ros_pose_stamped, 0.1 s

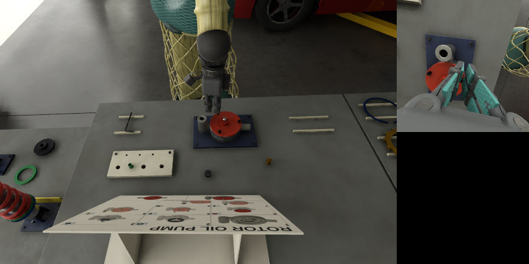R 647 -251 93, 0 0 -100, -82 57 0, 9. Base. Camera 1091 -475 632, -55 20 -81, 42 91 -6
pose: {position: {x: 0.6475, y: -0.2506, z: 0.0928}, orientation: {x: 0.462, y: -0.887, z: 0.000, w: 0.003}}
gripper: {position: 0.0086}
base: {forward: 0.0000, left: 0.0000, turn_left: 0.000}

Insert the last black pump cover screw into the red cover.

pose: {position: {x: 0.6474, y: -0.2502, z: 0.0923}, orientation: {x: 0.462, y: -0.887, z: 0.002, w: 0.006}}
gripper: {position: 0.0000}
base: {forward: 0.0001, left: 0.0000, turn_left: 0.000}
